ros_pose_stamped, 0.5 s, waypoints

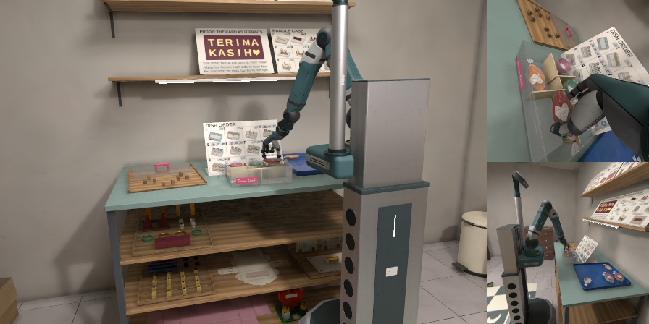R 442 235 116, 1 -5 -100, 82 57 -2, 40, tips 15 9 125, 15 84 126, 6 44 69. Base. Camera -1102 785 466, 94 -25 -22, -26 -96 -3
pose: {position: {x: 0.4420, y: 0.2348, z: 0.1161}, orientation: {x: 0.465, y: 0.885, z: -0.020, w: 0.015}}
gripper: {position: 0.0395}
thumb: {thumb_x: 0.0154, thumb_y: 0.0092, thumb_z: 0.1245}
index: {index_x: 0.0155, index_y: 0.0838, index_z: 0.1256}
middle: {middle_x: 0.0062, middle_y: 0.0437, middle_z: 0.0693}
base: {forward: 0.0000, left: 0.0000, turn_left: 0.000}

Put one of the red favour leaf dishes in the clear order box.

pose: {position: {x: 0.4433, y: 0.2355, z: 0.0678}, orientation: {x: 0.462, y: 0.886, z: -0.024, w: 0.015}}
gripper: {position: 0.0247}
thumb: {thumb_x: 0.0150, thumb_y: 0.0117, thumb_z: 0.1245}
index: {index_x: 0.0147, index_y: 0.0816, index_z: 0.1256}
middle: {middle_x: 0.0062, middle_y: 0.0436, middle_z: 0.0698}
base: {forward: 0.0002, left: 0.0000, turn_left: 0.000}
